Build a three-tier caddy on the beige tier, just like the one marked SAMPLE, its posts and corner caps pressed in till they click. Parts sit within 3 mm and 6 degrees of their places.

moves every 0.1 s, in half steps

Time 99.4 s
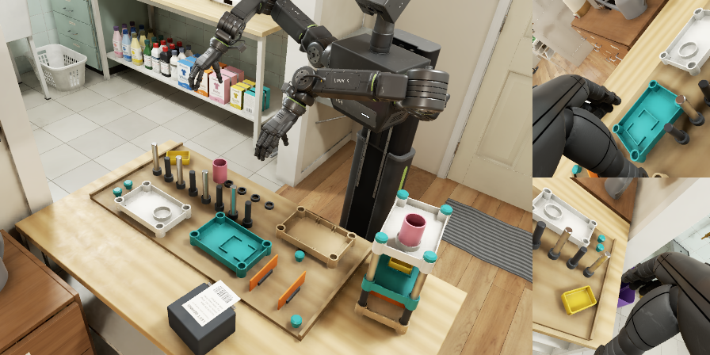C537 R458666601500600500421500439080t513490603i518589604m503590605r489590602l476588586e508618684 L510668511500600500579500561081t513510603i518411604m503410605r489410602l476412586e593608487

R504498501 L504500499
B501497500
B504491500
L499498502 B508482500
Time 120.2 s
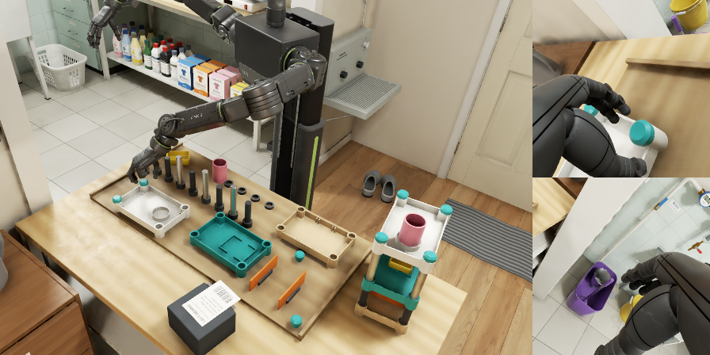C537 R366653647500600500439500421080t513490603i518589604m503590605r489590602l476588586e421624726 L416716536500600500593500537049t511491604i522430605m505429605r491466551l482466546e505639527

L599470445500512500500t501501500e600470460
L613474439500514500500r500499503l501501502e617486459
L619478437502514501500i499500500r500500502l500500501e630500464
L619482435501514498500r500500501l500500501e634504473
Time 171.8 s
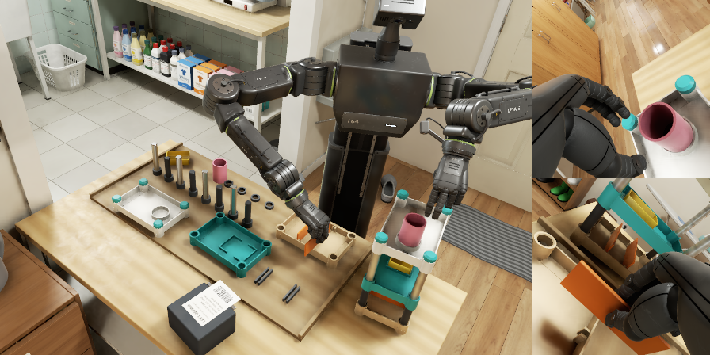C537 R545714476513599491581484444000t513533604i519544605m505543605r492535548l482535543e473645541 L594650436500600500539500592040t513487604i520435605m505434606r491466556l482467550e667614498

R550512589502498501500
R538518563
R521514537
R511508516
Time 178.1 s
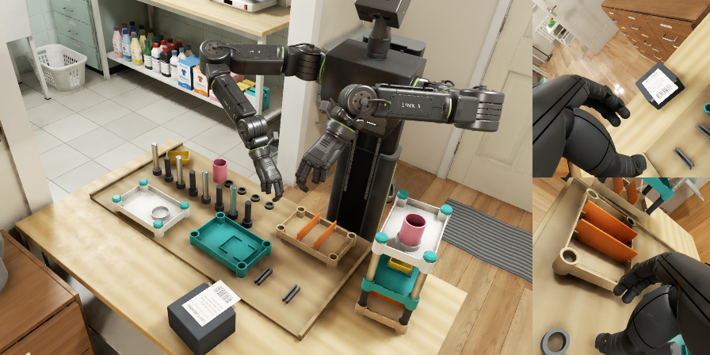C537 R511711518500600500553500415042t513512604i519567605m505567605r492534556l482533550e465642597 L528651455500600500575500566040t513487604i520435605m505434606r491466556l482467550e623614479

B499500469
B500500484
hold
hold
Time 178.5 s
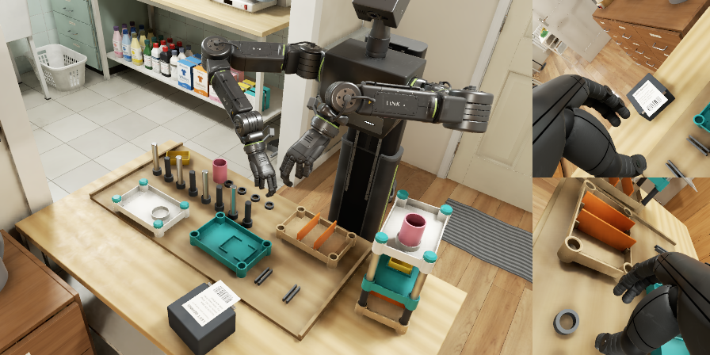C537 R508711522500600500549500413042t513512604i519567605m505567605r492534556l482533550e466642605 L522651458500600500578500563040t513487604i520435605m505434606r491466556l482467550e616614478

hold
hold
hold
hold
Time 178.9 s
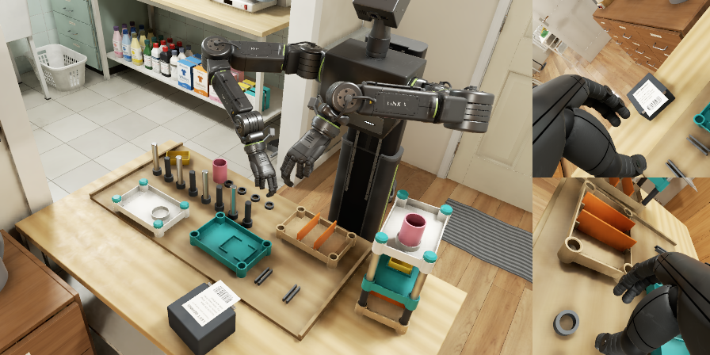C537 R508711522500600500549500413042t513512604i519567605m505567605r492534556l482533550e466642604 L522651458500600500578500563040t513487604i520435605m505434606r491466556l482467550e616614478

hold
R491482497500506500500
R474462489500512500500
R446444478500524500500
R425438471500534500500
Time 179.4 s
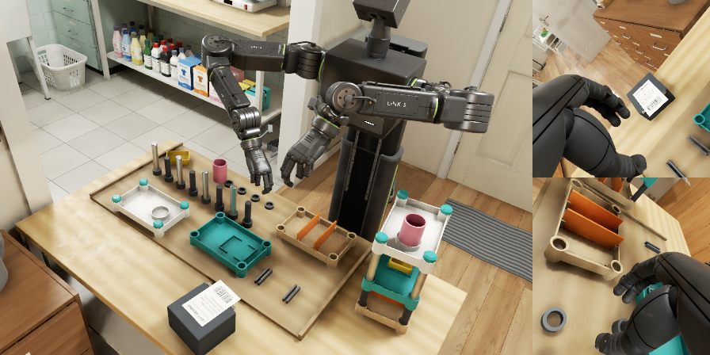C537 R504706520500600500543500410042t513512604i519567605m505567605r492534556l482533550e466640606 L522651458500600500578500563040t513487604i520435605m505434606r491466556l482467550e616614478

R413440464500540500500
R410450465500540500500
R425468471499532502500e502484494
R448484480499524502500
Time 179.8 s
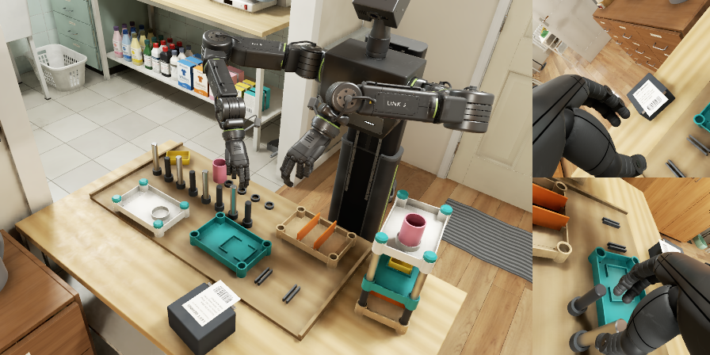C537 R488697514501600500521500402042t513512604i519567605m505567605r492534556l482533550e466637607 L522651458500600500578500563040t513487604i520435605m505434606r491466556l482467550e616614478

R472494489499514502500
hold
R500500500
hold
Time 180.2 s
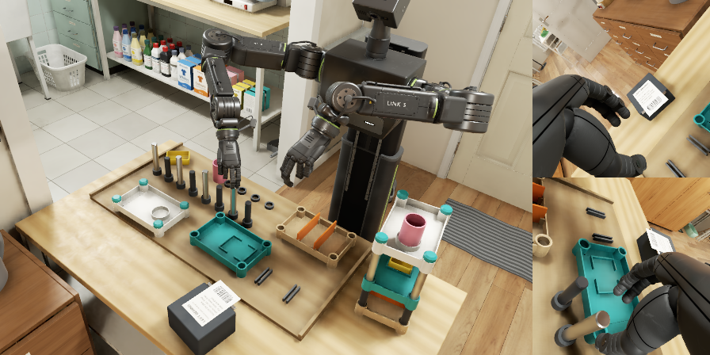C537 R484696512500600500515500401042t513512604i519567605m505567605r492534556l482533550e466636606 L522651458500600500578500563040t513487604i520435605m505434606r491466556l482467550e616614478

hold
hold
R502514501t500503500i500498500m500497500
R502528501t500505500i500495500m500495500
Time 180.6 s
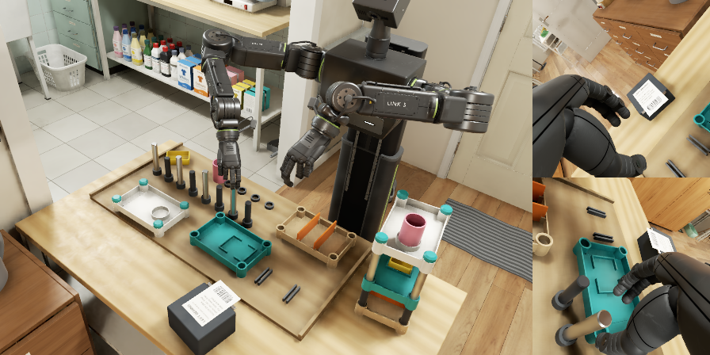C537 R484698512500600500515500401039t513513604i519566605m505565605r492534556l482533550e466636606 L522651458500600500578500563040t513487604i520435605m505434606r491466556l482467550e616614478

R502542501t500505500m500495500
R501546503t500504500i500495500m500495500
R501542503t500504500i500496500m500495500
R502530501t500504500i500496500m500495500
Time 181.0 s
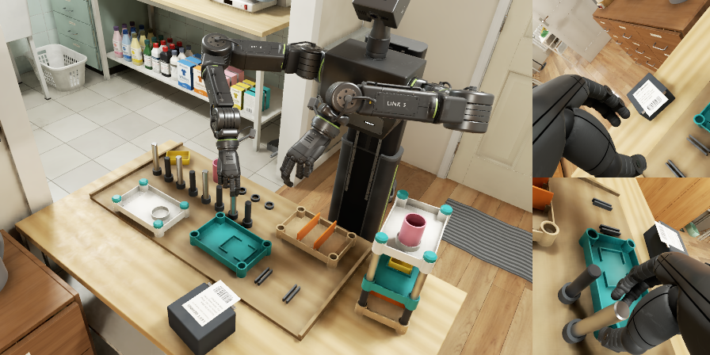C537 R484706512500600500515500401028t513518604i519560605m505558605r492534556l482533550e466640605 L522651458500600500578500563040t513487604i520435605m505434606r491466556l482467550e616614478

R502518501t500504500i500496500m500495500
Rt500504500i501496500m500495500
Rt500504500i501496500m500495500
Rt500504500i500495500m500495500
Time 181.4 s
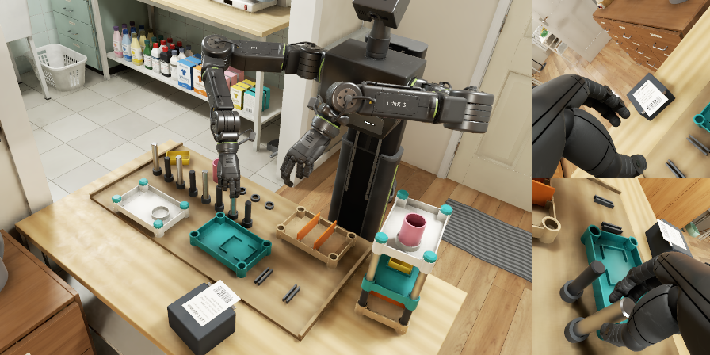C537 R484707512500600500515500401018t513523605i520555605m505552605r492534556l482533550e466641605 L522651458500600500578500563040t513487604i520435605m505434606r491466556l482467550e616614478

Rt500504500i500495500m500495500
Rt500505500i500495500m500494500
Rt499500500i500495500m500500499
R504494501t500504499i499499500m500498499
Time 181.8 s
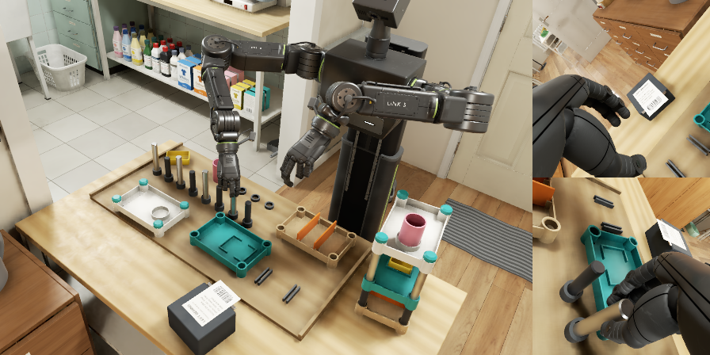C537 R484707512500600500515500401014t513523605i520550606m505550606r492534556l482533550e466641605 L522651458500600500578500563040t513487604i520435605m505434606r491466556l482467550e616614478

R504480501t500509497i499498499m500496498r500500498l500500499
R502460501t501513496i499497498m500494498l500500498
R503450492500502500500t501509497m500496498r500500497e502478494
R505448480500506500500m500495498l501500498e504472482
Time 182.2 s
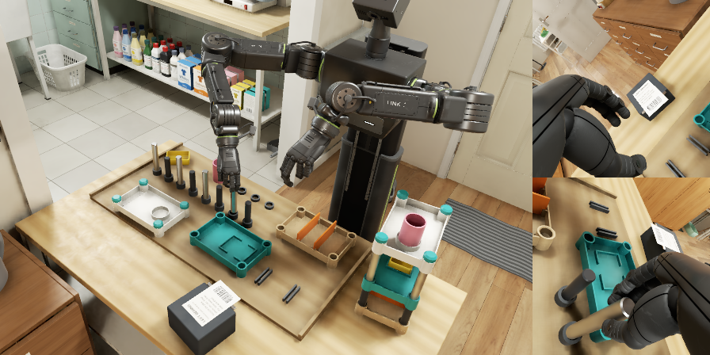C537 R484701511500600500515500401012t513526604i520551605m506550606r492534553l482533548e466639605 L522650458500600500578500563040t513487604i520435605m505434606r491466556l482467550e616614478

R510448453500512500500r500500498l501500498
R515448425500520500500r500500498
R519450401500526500500
R521454389499530502500t500509498i499496499m499495498r500500498l500500498
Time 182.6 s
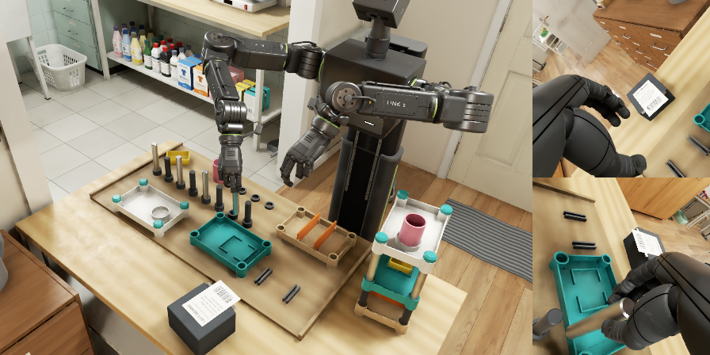C537 R486692498500600501502501400012t513525604i520551605m506549605r492534551l483533546e468633595 L522651458500600500578500563040t513487604i520435605m505434606r491466556l482467550e616614478

R520458384499532502500t500511498i499495499r500500498
R521462382497532501500t501512497i499494498m499494497r500500498l500500498e548478383
R521468382497532501500r500501498l500501498e557486382
R521472382497532501500e567492383
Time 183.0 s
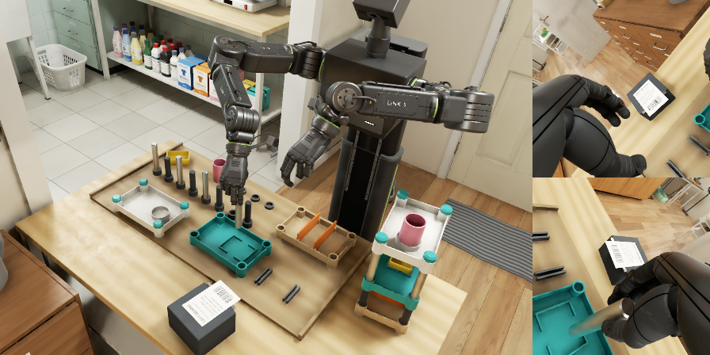C537 R489686477500600501483501401011t513526604i520551605m505549605r492534549l482534544e475629575 L522651458500600500578500563040t513487604i520435605m505434606r491466556l482467550e617614478

R520480384497532501500e574504386
R519486393497530501500e579514392
R516498415497524501500t500511496r499501499l500501499e571516416
R511506442497518501500
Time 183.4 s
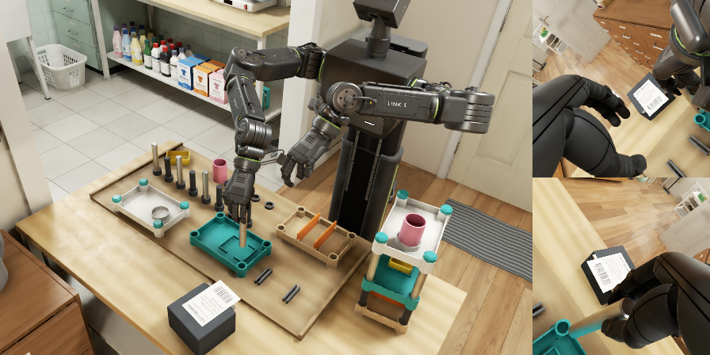C537 R492684458500600501467501406011t513526604i520551605m505549605r492535548l482535543e488630557 L522651457500600500578500563040t513487604i520435605m505434606r491466556l482467550e617614478

R506508470
hold
hold
hold
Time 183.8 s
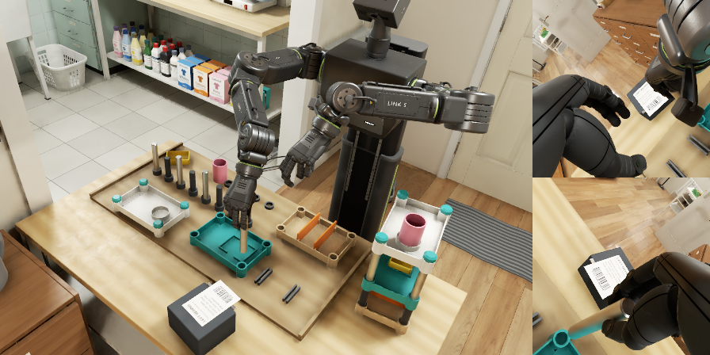C537 R493685456500600500464500407011t513526604i520551605m505549605r491535547l482535543e492632553 L522651458500600500578500563040t513487604i520435605m505434606r491466556l482467550e617614478

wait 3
R501498504
hold
hold
R499498504
hold
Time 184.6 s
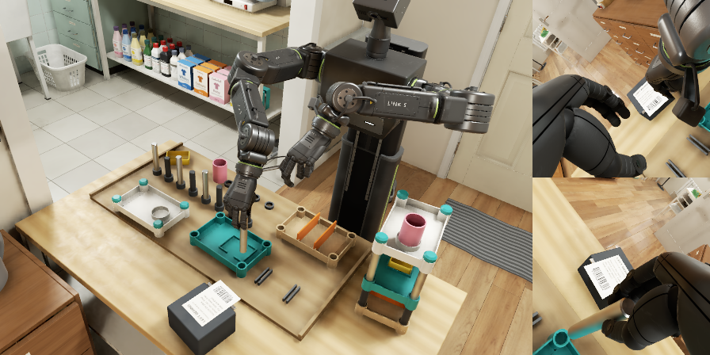C537 R493685456500600500464500407011t513526604i520551605m505549605r491535547l482535543e492632553 L522651457500600500578500563040t513487604i520435605m505434606r491466556l482467550e617614478

hold
hold
R503518505
R503538505497500501500
R501554504
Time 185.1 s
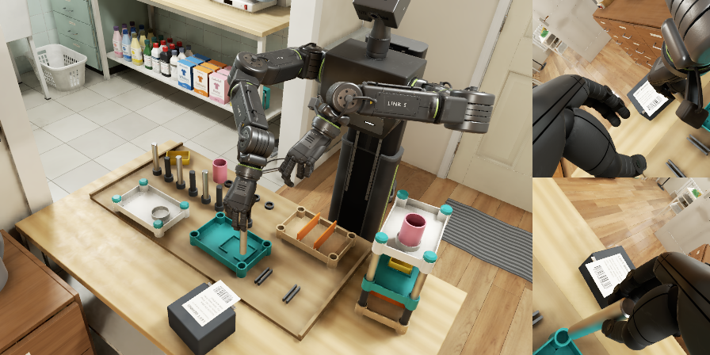C537 R493688456500600499464499407011t513526604i520551605m505549605r491535547l482535543e491633553 L522651457500600500578500563040t513487604i520435605m505434606r491466556l482467550e617614478

R501556504
R501548503
R501534503
R501520503
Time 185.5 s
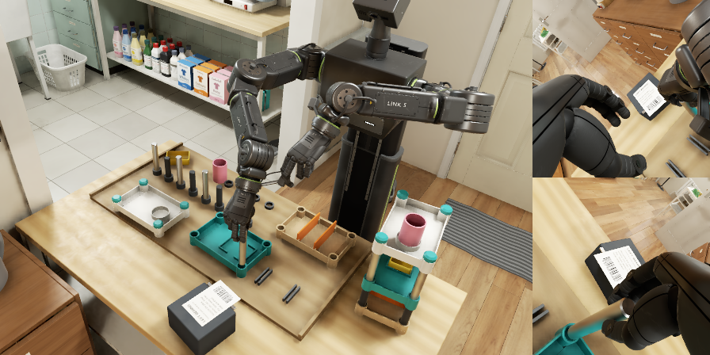C537 R493697456499600499464499407011t513526604i520551605m505549605r491535547l482535543e491638552 L522651457500600500578500563040t513487604i520435605m505434606r491466556l482467550e617614478

R501512504m500495498r500501499
R501512504
R501514504
R501516503
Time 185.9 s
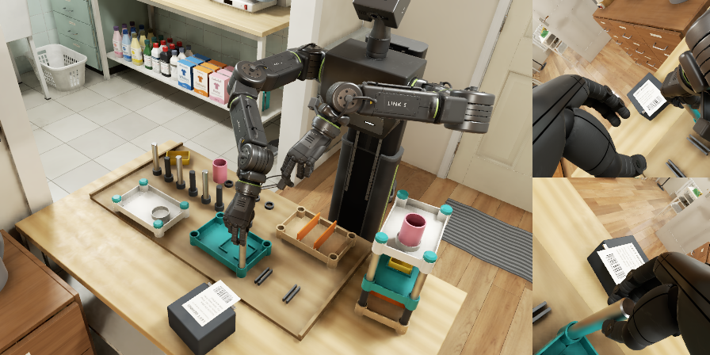C537 R493700456499600499464499407011t513526604i520551605m505549605r492536547l482535542e491639552 L522651457500600500578500563040t513487604i520435605m505434606r491466556l482467550e617614478

R501514503
R501510503
hold
hold
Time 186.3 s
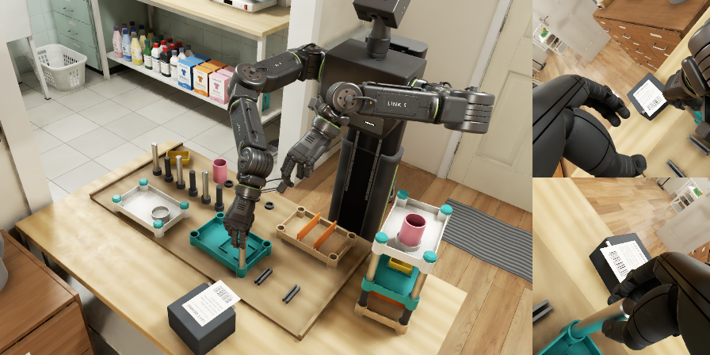C537 R493702456499600499464499407011t513526604i520551605m505549605r492536547l482535542e491640552 L522651457500600500578500563040t513487604i520435605m505434606r491466556l482467550e617614478

hold
R501508504501502498500t500506499i499497499m500498499
R501518503t501500500i500499500m500499500
R502532501503502499500t500499500i500501500m500501500
R501544498t500499500i500502500m500502500e517528482
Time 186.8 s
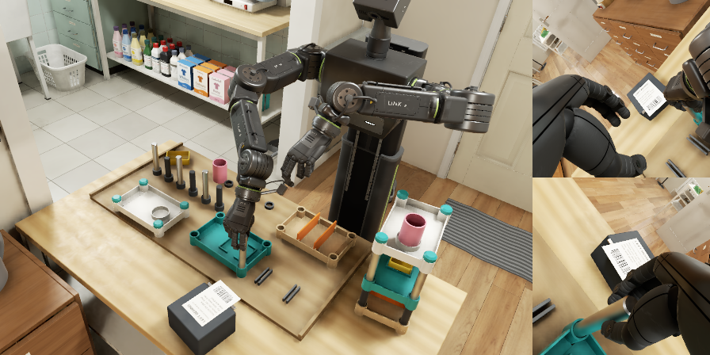C537 R493704456500600499463499407013t513524604i520551605m505549605r492536547l482535542e492642551 L523650458500600500578500563040t513487604i520435605m505434606r491466556l482467550e617614478

R499544496t500498500i500503500m500503500e518526485
R501540496t500497500i500503500m500503500
R501534498t500492500i500508500m500511500r500499503l500498502
R500530500500500500500t500487500i500513500m500516500l500498504
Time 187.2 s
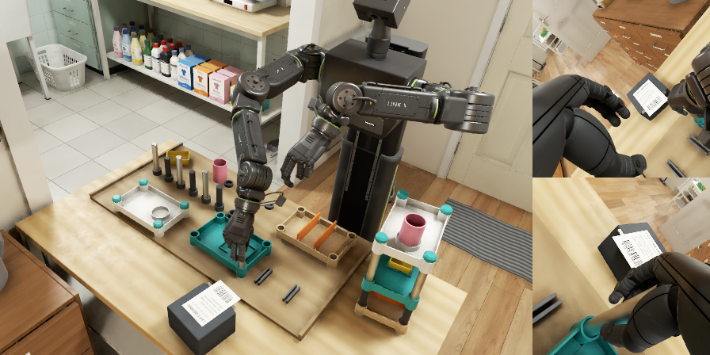C537 R493712455500600500463500407022t513520604i520556605m505555605r492536547l482534543e494646549 L522651457500600500578500563040t513487604i520435605m505434606r491466556l482467550e617614478

R501528503i500512500m500514500r500498506l500499503
R501524503t500494500i500508500r500499503l500500505
R501526503
R501528504r500500502
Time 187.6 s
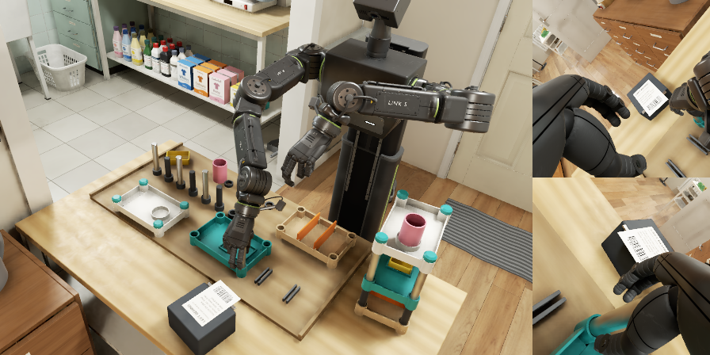C537 R493715454500600500463500407045t513510604i520568605m505568605r492534552l482533548e495649548 L523650458500600500578501563040t513487604i520435605m505434606r491466556l482467550e617614478

R499528504
Rl501500501
Rr500500502
hold
hold
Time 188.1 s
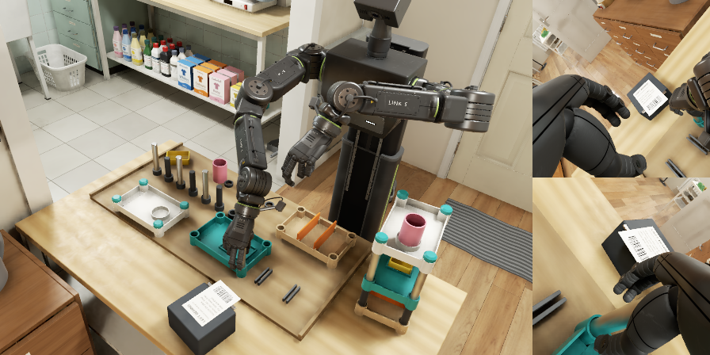C537 R493715454500600500463500407045t513510604i520568605m505568605r492534555l482533550e496650548 L523650458500600500578501563040t513487604i520435605m505434606r491466556l482467550e616614477

R501508504t500503500i500499500m500499500
R501488504t500508500i500496500m500496500r500500499l500500499
R499456504t500502500i500499500m500499500r500500501l500499500
R499422504t500499500i500499500m500499500r500500501e489452509 Le500500500
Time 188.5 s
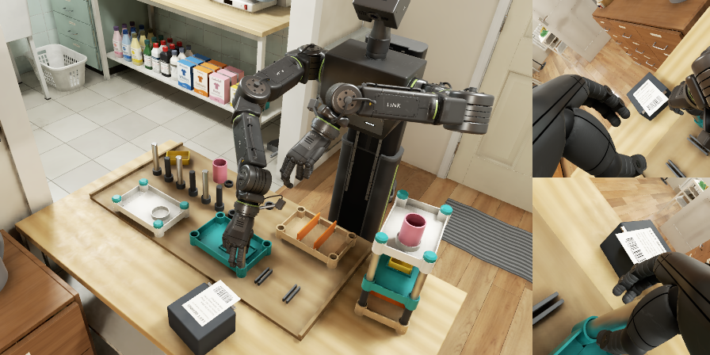C537 R492712454500600501463501407039t513514604i520566605m505566605r492534555l482533550e495648549 L522651457500600500578500563040t513487604i520435605m505434606r491466556l482467550e616614478

R502398507r500500501l500500501e490438511
R504396508
R503416505
R501440503
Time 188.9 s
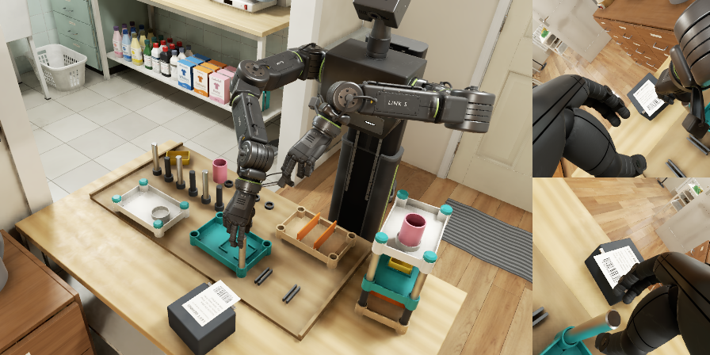C537 R493696455500600500463500407041t513512604i520566605m505566605r492534556l482533550e493638551 L523650458500600500578500563040t513487604i520435605m505434606r491466556l482467550e617614478

R499468502
hold
hold
hold
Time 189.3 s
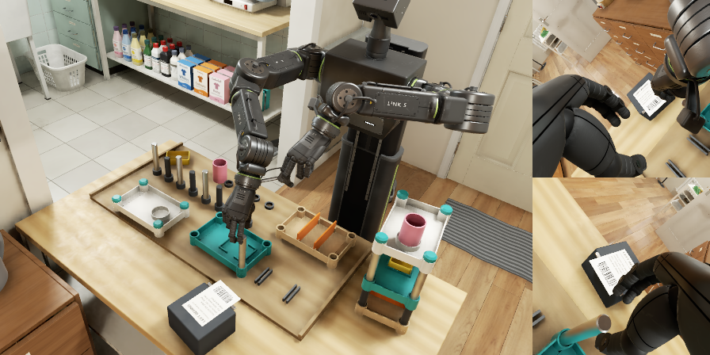C537 R492693455500600500463500407041t513512604i520566605m505566605r492534556l482533551e493636551 L522651457500600500578500563040t513487604i520435605m505434606r491466556l482467550e617614478

hold
R501498503 L501498503
R501490503e504494495 L501488503e496492499
R501472503e504476495 L501472503e496476499
R501454503e503460497 L501454503e496458501
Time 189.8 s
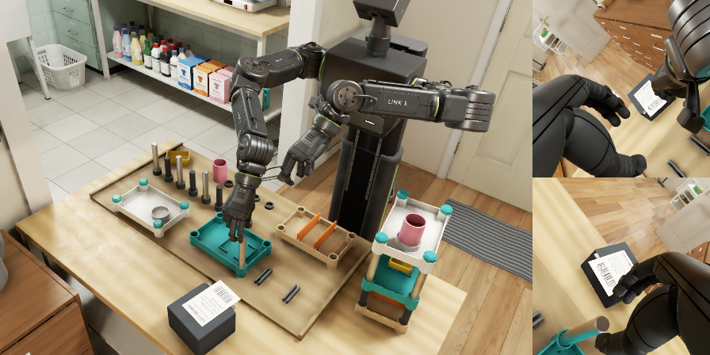C537 R492691454500600500463500407041t513512604i520566605m505566605r492534556l482533551e493634551 L522649457500600500578500563040t513487604i520435605m505434606r491466556l482467550e617612478

R503442505e503452497 L501444504e496450501
R503442505e503450497 L501442504e494448500
R501450504e503454497 L501450504e494450498
R501468503e504468495 L501466503e496466499
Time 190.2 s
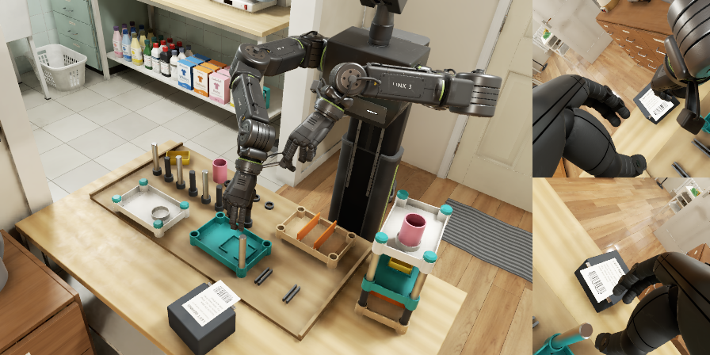C537 R493681455500600500463500407041t513512604i520566605m505566605r492534556l482533551e493624551 L522639458500600500578500563040t513487604i520435605m505434606r491466556l482467550e617603478

hold
R501496503
hold
hold
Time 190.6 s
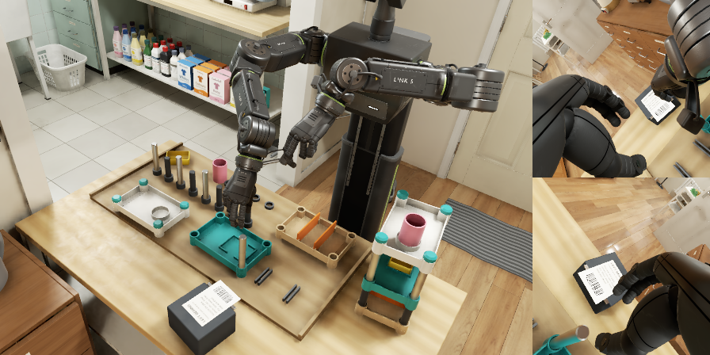C537 R493679454500600500463500407041t513512604i520566605m505566605r492534556l482533551e493622551 L523637457500600500578500563040t513487604i520435605m505434606r491466556l482467550e617601478

hold
R496488518
R489482532
R477484562
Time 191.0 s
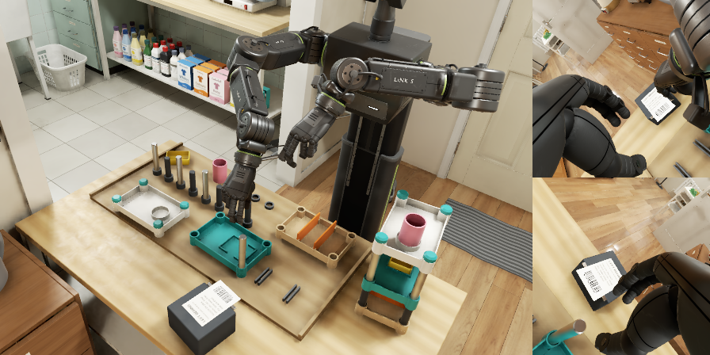C537 R492678457500600500463500407041t513512604i520566605m505566605r492534556l482533551e491621553 L523637457500600500578500563040t513487604i520435605m505434606r491466556l482467550e617600478

R467494586
R458504606
R455512616e434484596 L499498504
R454518617
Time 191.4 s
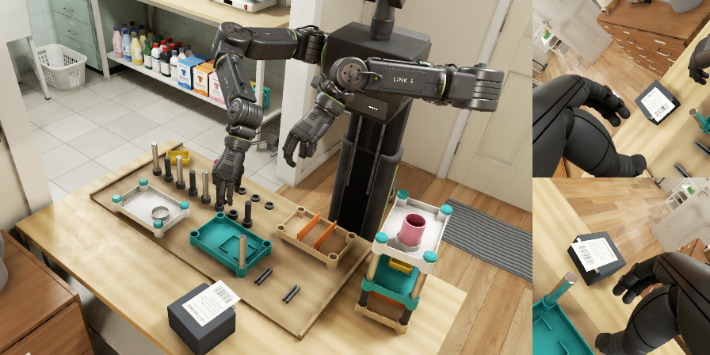C537 R484678475500600499463499407041t513512604i520566605m505566605r492534556l482533551e479617568 L522637458500600500578500563040t513487604i520435605m505434606r491466556l482467550e617600478

R456520618
R456524618
R457526616502498501500
R455528616e468510607
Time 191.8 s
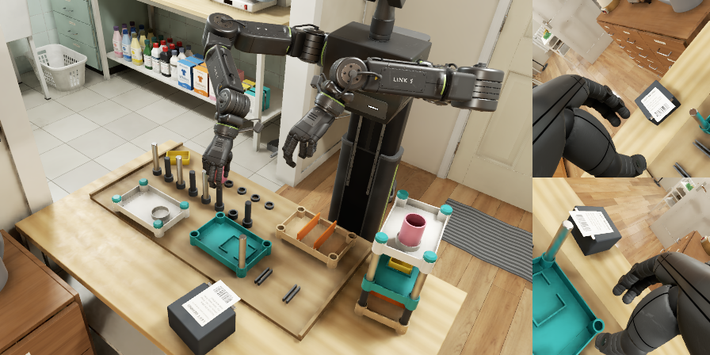C537 R476683495500600499464499407041t513512604i520566605m505566605r492534556l482533551e470618587 L522637457500600500578500563040t513487604i520435605m505434606r491466556l482467550e617600477

R457530616e475514606
R457534616e482518604
R457536614
R459538609
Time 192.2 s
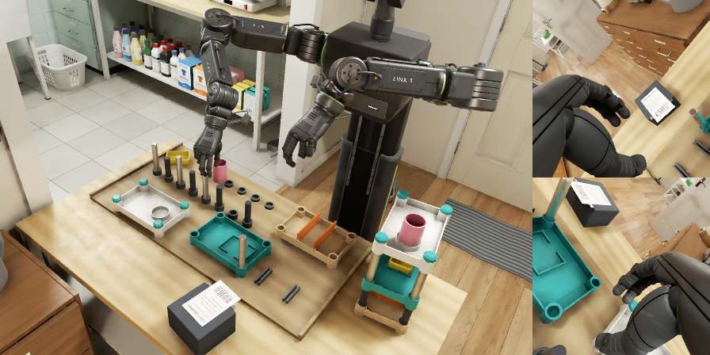C537 R468689516500600499464499407041t513512604i520566605m505566605r492534556l482533551e466621606 L522637458500600500578500563040t513487604i520435605m505434606r491466556l482467550e617600478

R462540601
R471538579e503536573
R481532555500500500500
R490520530
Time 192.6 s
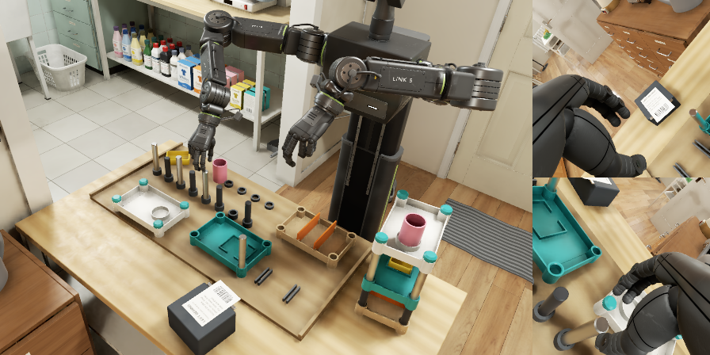C537 R462695529500600499464499407041t513512604i520566605m505566605r492534556l482533551e467627621 L522637458500600500578500563040t513487604i520435605m505434606r491466556l482467550e617601477

hold
hold
R504498499
hold
